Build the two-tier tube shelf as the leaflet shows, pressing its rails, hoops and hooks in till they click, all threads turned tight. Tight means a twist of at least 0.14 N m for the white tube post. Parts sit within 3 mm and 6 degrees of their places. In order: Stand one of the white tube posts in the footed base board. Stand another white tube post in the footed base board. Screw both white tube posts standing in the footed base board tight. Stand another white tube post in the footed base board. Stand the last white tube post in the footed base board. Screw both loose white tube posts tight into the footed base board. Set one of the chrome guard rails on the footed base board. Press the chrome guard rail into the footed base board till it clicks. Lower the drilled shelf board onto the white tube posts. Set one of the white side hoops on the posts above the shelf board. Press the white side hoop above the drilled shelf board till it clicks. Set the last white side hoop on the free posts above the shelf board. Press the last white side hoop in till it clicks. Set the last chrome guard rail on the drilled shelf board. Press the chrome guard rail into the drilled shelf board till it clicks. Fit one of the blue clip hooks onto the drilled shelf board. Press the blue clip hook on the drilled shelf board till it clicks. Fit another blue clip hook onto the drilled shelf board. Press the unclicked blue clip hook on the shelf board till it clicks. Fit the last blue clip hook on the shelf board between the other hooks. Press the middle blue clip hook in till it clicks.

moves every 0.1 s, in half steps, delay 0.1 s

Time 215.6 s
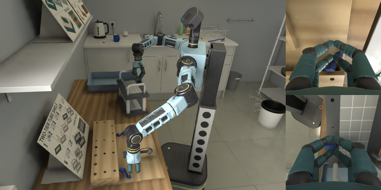C529 R496658605505599485405500469000t519492631i519505630m481506631r481493631e535603677 L494700424500600499517499402000t519507631i519495631m481493631r481506631e554612459

L508482502
L504470501i500504498r500496498
L504464503t500500499i500502498m500502498r500498498
L502460502t500506500i500494500m500494500r500506500
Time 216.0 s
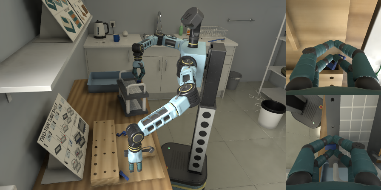C529 R496658605505599485405500469000t519492631i519505630m481506631r481493631e536603677 L495696424500600499517499402000t519508631i519494631m481493631r481506631e558612459

L504466503t500513500i500485500m500486500r500515500
Lt500514501i500484501m500484501r500516501
Lt500509500i500488500m500489500
Lm500495500
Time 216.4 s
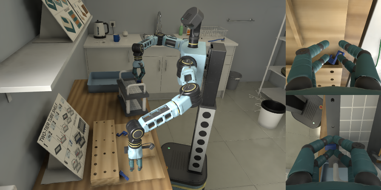C529 R496658605505599485405500469000t519492631i519505630m481506631r481493631e535603677 L496692424500600499517499402025t519521631i519480631m481479631r481521631e560612459

L502498500i500498500r500502500
hold
R504496503r500503498 L504498503500504500500t500502500i500497500m500497500r500502500
R504478503m500497498 L505500515504522503500m500498500
